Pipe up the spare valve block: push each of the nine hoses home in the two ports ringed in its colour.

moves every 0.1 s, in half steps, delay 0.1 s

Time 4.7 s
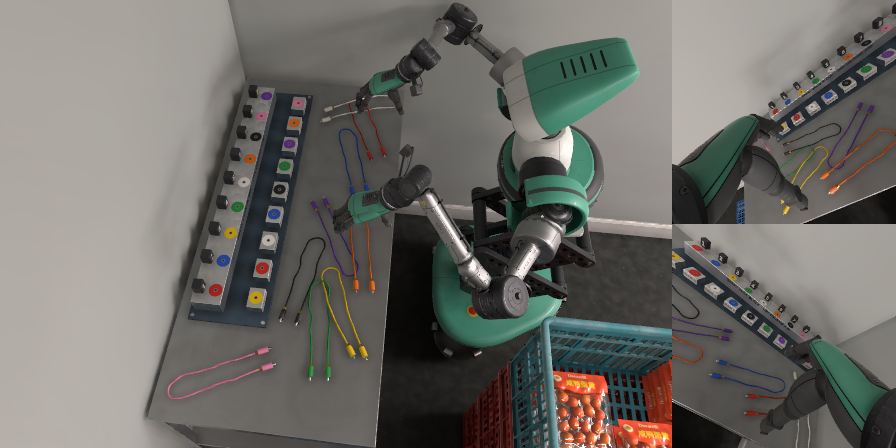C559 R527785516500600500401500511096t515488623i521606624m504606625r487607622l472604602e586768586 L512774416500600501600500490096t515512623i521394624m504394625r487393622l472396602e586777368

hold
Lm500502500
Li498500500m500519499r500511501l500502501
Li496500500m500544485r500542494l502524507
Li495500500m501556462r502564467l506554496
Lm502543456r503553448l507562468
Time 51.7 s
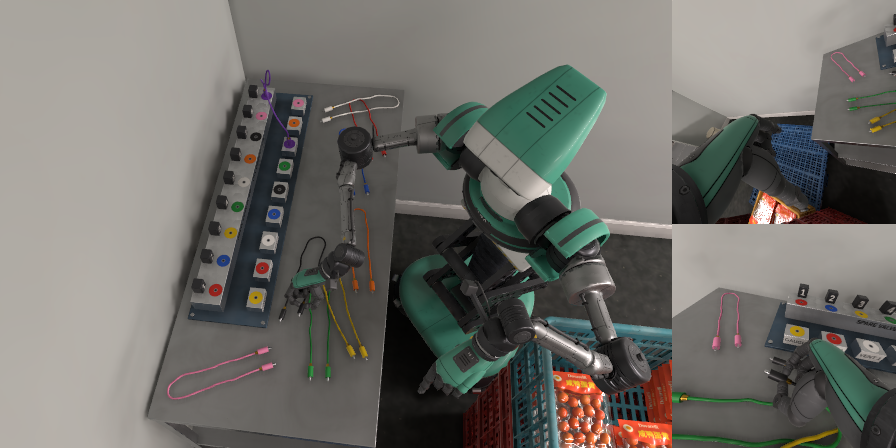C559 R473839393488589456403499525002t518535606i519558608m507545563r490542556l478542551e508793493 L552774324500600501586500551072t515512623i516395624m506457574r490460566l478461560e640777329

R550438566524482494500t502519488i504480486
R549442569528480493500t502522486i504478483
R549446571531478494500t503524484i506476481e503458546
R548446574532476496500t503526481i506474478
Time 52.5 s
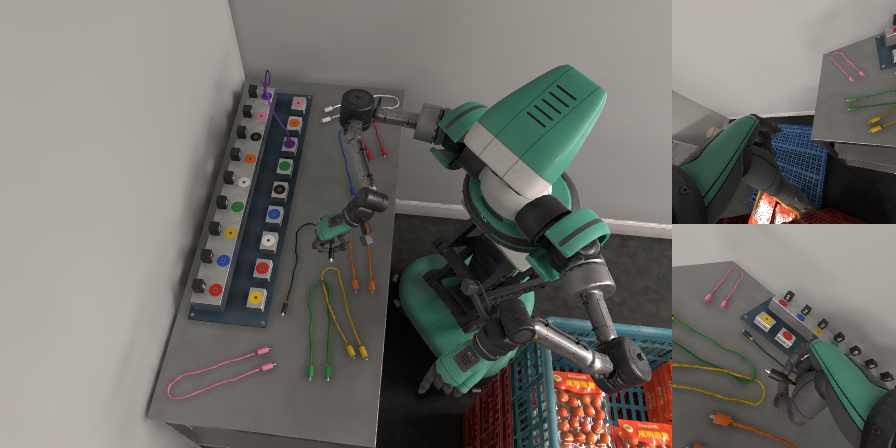C559 R493817425499600494400499495001t518535606i518558608m507545563r490543556l478542551e511780515 L552774325500600501586500551072t515512623i516395624m506457574r490460566l478461560e640777329

R524460585533476502500e519472551
R519462583531476503500
R510468584532478505500
R503472583531478506500
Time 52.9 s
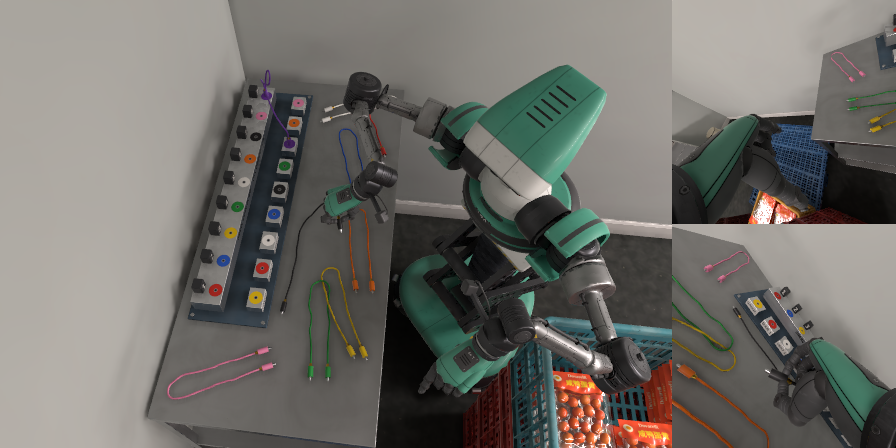C559 R496808446494598519403499476001t518535606i518558608m507545563r490543556l478542551e515776526 L552774325500600501586500551072t515512623i516395624m506457574r490460566l478461560e640777329

R493478579532478508500
R487482576530478509500t503522485i506476481r500501499
R478490572528478510500t502518489i505479485m500501498r500501498l500501498
R472494568529476511500t501514492i503483488
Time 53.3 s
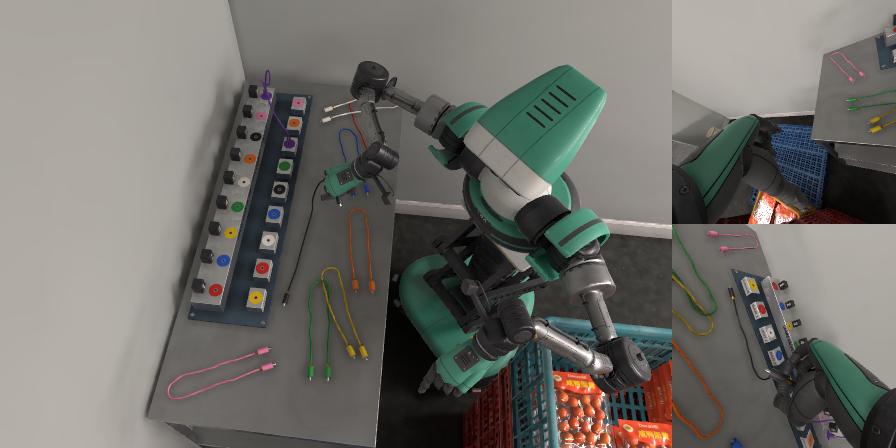C559 R493805463483591537409499460002t518535606i518558608m507545562r490543555l478542550e521777538 L552774325500600501586500551072t515512623i516395624m506457574r490460566l478461560e640777329

R462500564528478514500t501511494i503486491
R455506559528478514500t501514492i503484488m500500501l500500501
R448512554527478515500t501513493i502485490r500500501
R444516552525476516500t502516491i503483488
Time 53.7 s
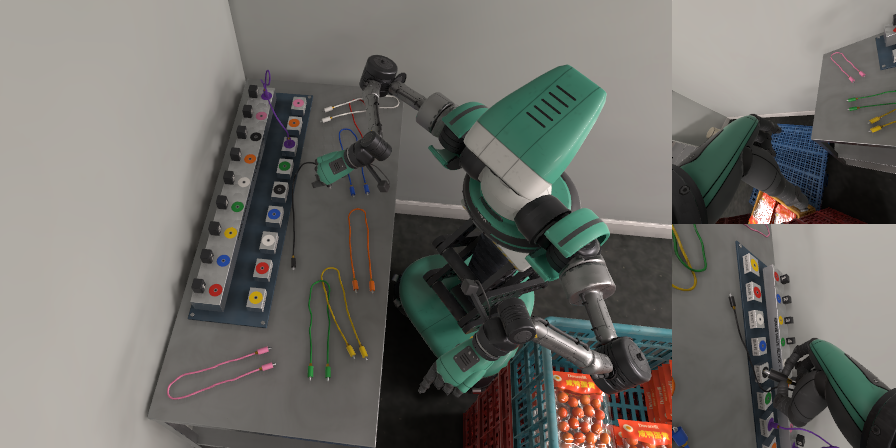C559 R483806475468581549415499447002t518535606i519558608m507546562r490543555l478543550e528782547 L552774325500600501586500551072t515512623i516395624m506457574r490460566l478461560e640777329

R441522546526476518500t502519489i503480485l501499501
R438528541524478519500t502522487i504478483
R435534536522478520500t503524484i505476480
R432538531522476522500t504526482i506474478
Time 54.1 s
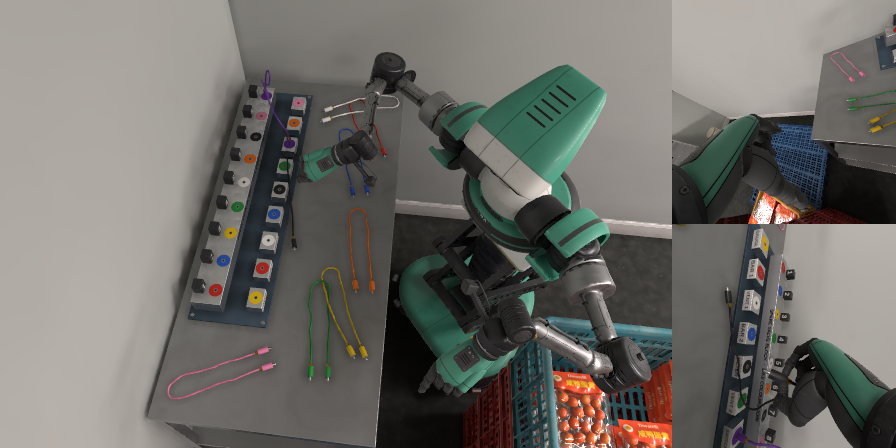C559 R469811484450566556425500433002t518535606i519558608m507546562r490543556l478542551e535786554 L552774325500600501586500551072t515512623i516395624m506457574r490460566l478461560e640777329

R432544526522476522500
R433550523519478522500
R435558518515480519500
R442564514510486515500
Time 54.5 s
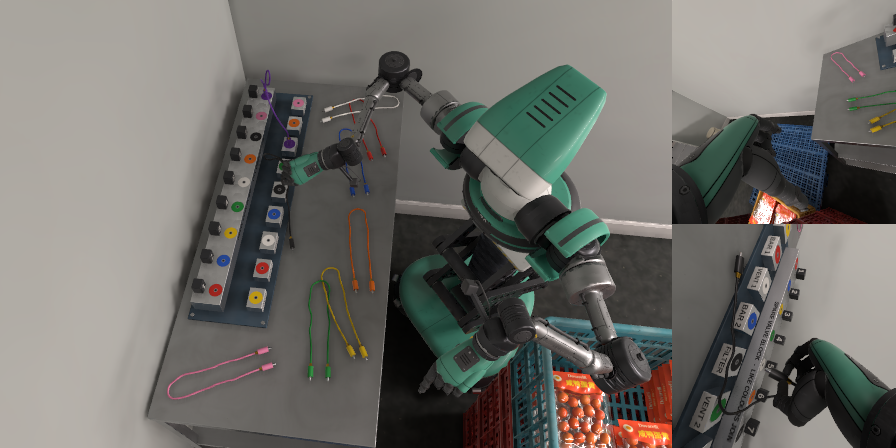C559 R454821489433549555437501423001t518535606i518558608m507546562r490543556l478542551e539788557 L552774325500600501586500551072t515512623i516395624m506457574r490460566l478461560e640777329

R456558508505492509500
R472546504
R488524500
Rt502522486i506477481
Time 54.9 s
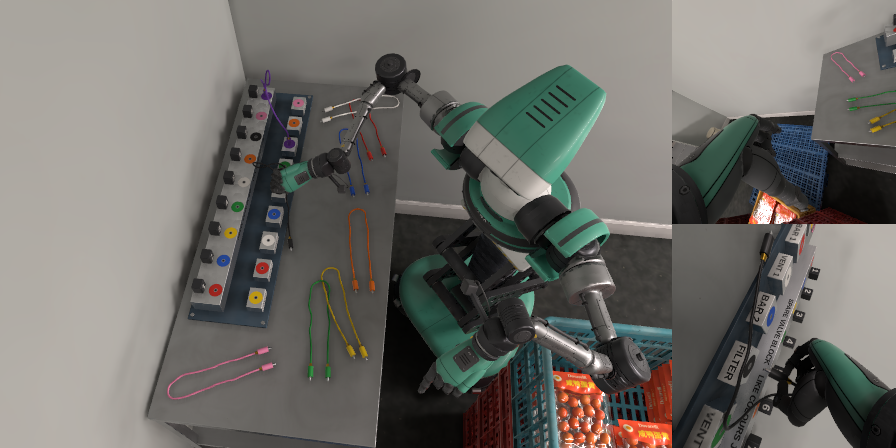C559 R447830490429545554439500420001t518535606i518558608m507546562r490543556l478542551e537789556 L552774325500600501586500551072t515512623i516395624m506457574r490460566l478461560e640777329

Rt501518490i505480485m500500499r500501498l500501499
Rt501514492i504483488m500501498l500501498
Rt500511495i503486491m500500499l500501499
Rr499500500
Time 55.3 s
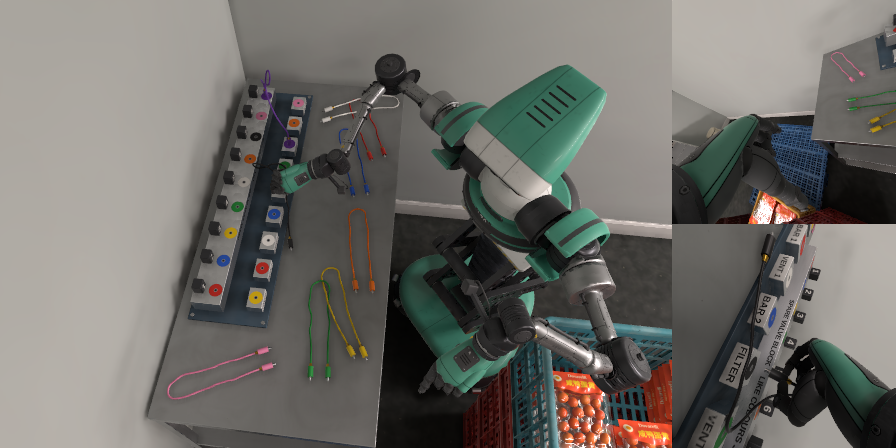C559 R448830490429545554439500420002t518535606i518558608m507546561r490544554l478543549e537789556 L552774325500600501586500551072t515512623i516395624m506457574r490460566l478461560e640777329

hold
Rm500500502r500500501l501499501
hold
hold
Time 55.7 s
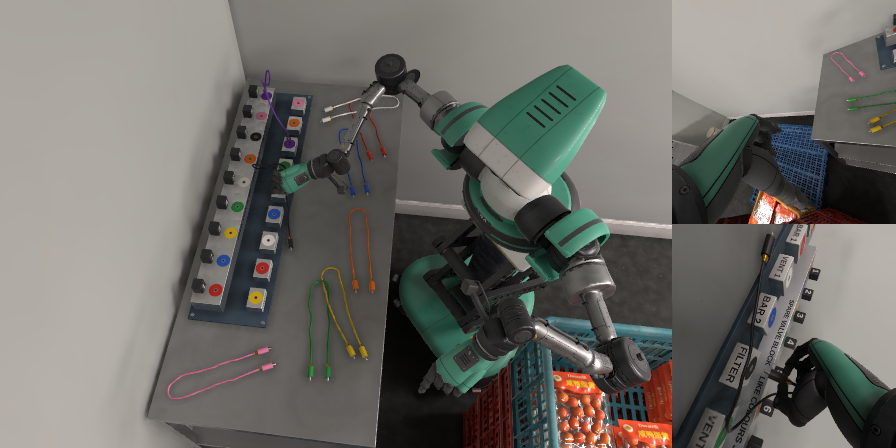C559 R448830490429545554439500420002t518534606i519558608m507546562r490544555l478542550e537789556 L552774325500600501586500551072t515512623i516395624m506457574r490460566l478461560e640777329

hold
R494516506498500501500
R490530510
R492528507
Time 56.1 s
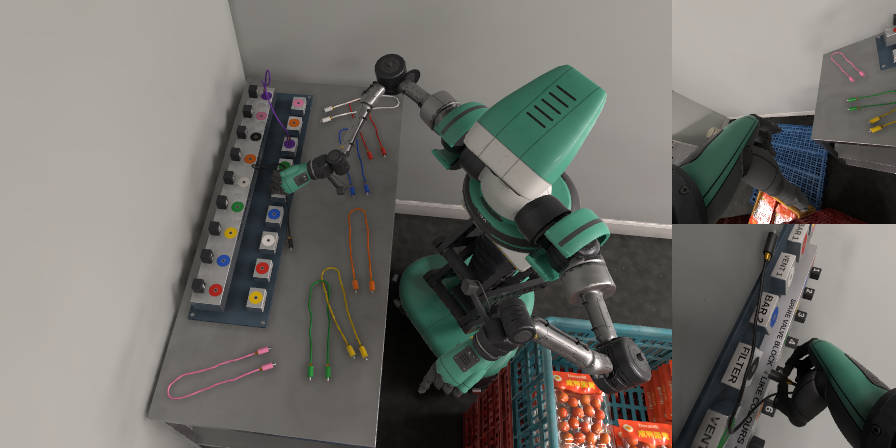C559 R446834491429545554439499420003t518534606i519558608m507546563r490544555l478542550e537790556 L552774325500600501586500551072t515512623i516395624m506457574r490460566l478461560e640777329

R497514502498500501500
R500510500
R502508499
R502508499
